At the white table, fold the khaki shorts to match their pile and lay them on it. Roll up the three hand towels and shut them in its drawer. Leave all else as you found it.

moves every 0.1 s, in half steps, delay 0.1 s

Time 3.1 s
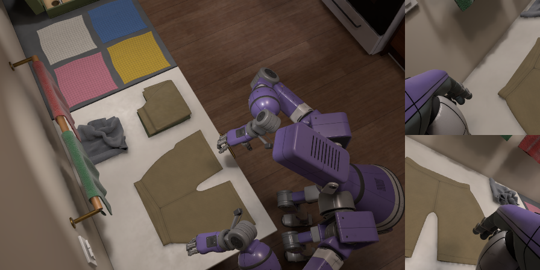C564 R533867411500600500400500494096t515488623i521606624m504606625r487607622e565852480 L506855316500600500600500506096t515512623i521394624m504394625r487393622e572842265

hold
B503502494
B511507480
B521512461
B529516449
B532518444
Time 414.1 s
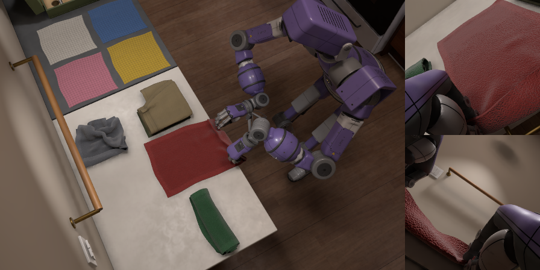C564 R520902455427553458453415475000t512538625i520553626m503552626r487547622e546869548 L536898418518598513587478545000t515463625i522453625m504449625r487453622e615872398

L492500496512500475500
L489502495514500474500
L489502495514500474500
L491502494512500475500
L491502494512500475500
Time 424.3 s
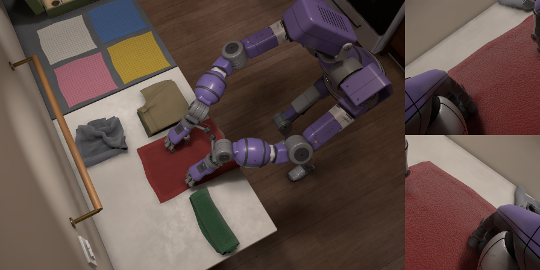C564 R476901430501600497412499453046t515517624i521577625m503578626r488578621e534844508 L496900395498600503588500547046t515483624i521422626m504423626r487423622e593857407

hold
hold
R499492506 L497492502i500501501
R499480510501502497500i500501500 L493480507500502500500i500501501
R506472513500502500500m500499500 L497472509m500499501
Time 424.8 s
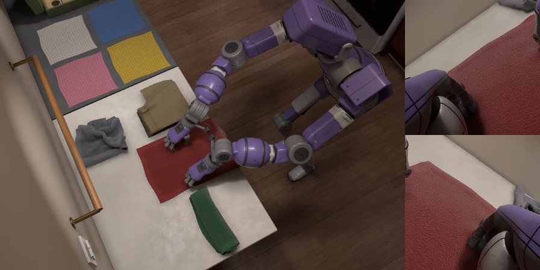C564 R476899431502600497412500453046t515517624i521578626m504579625r488578621e533843510 L495899396499600503588500547047t515483624i521422626m504420625r487423622e592857407

R516470516499502503500t500499500i500499499 L507470510499502503500t500501500m500502500
R531472520496500505500m500498500e484492552 L524472515497500507500
R544474523496500508500 L542476523494500509500e545528467
R556480530493500512500 L556480530493500512500
R563484533493500514500 L566482533493500514500
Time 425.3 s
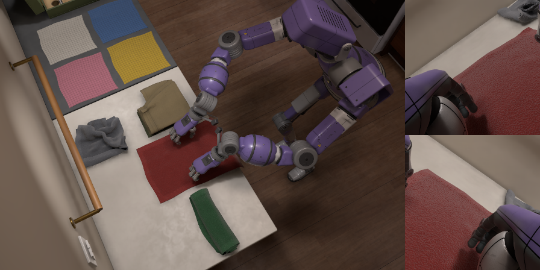C564 R485891436495600494412492454046t515516624i521577625m504577625r488578621e530842524 L502892401492600499588508546046t515484624i521423626m504422625r487423622e601862401

R565488536491500516500 L571488537492500517500
R566492533491500516500 L568492536492500517500
R563498533490500517500 L564498534491500516500
R562502531491500518500e510516547 L563502533490500517500
R563504533490500521500e512518543 L564504534489500519500
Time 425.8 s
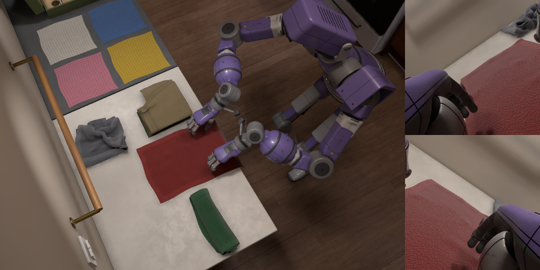C564 R502890445478596485414473456046t515516624i521577625m504577625r488578621e532847540 L520889410475596491585526545046t515484624i521423626m504422625r487423622e619873396

R566506533488500522500e515526540 L566506533488500522500
R564508534488498522500e520530537 L564506534487500523500
R560506532488500525500e521532532 L561506534486500526500
R552506528486500526500e523534523 L553508529486502526500
R546510522488500525500e521534520 L543510522487500523500
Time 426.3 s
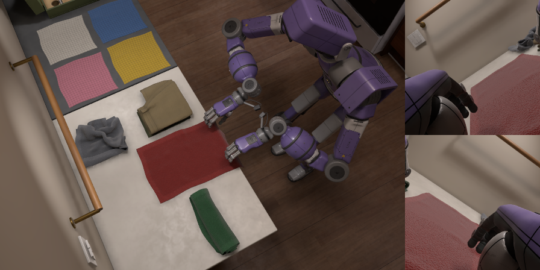C564 R518890454455585473424448461046t515516624i521577625m504577625r488578621e537855549 L537891419452585479575553539046t515484624i521423626m504422625r487423622e638880397

R537514519488500525500e522532514 L537512519487500523500
R530518516488500525500 L530518516488500525500
R526524514488500525500 L526526514488500525500
R522530512487500523500 L522532512487500523500
R516530509487500521500 L516528509487500521500e532510515
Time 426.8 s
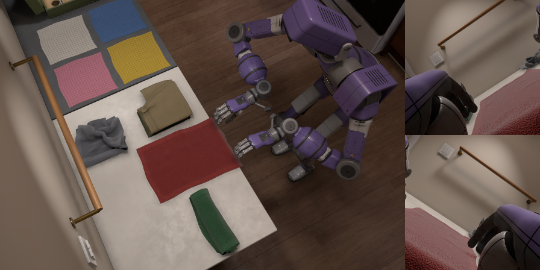C564 R525895457439571464437429467046t515516624i521577625m504577625r488578621e543864553 L543895422436571471563571533046t515484624i521423626m504422625r487423622e653885402

R511526505491500518500 L511524505491500518500
R507520503494500513500 L505520504494500513500
R503512501496500508500 L502514503496500508500
R503506501498500504500 L501506502
L500502500498500501500
